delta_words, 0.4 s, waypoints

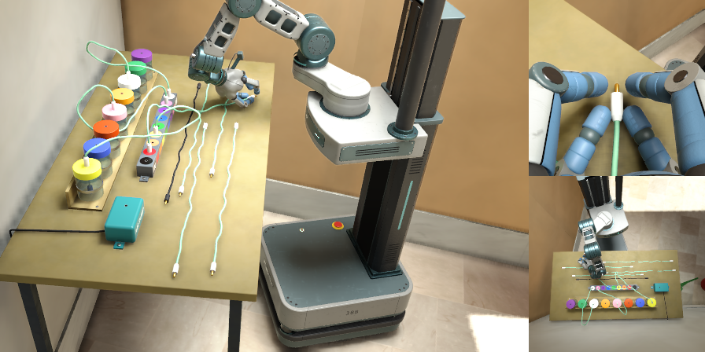R 15 1024 1794, 62 60 50, 11 57 -82, 27, tips 0 -25 157, 24 0 157, 0 21 156, -21 0 156. Base. Camera 1049, 4 61 79, 100 -6 0

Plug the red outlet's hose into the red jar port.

R down 6 tipaway 0 close 12t500506498i490500496m500493497r507500497 B500500500
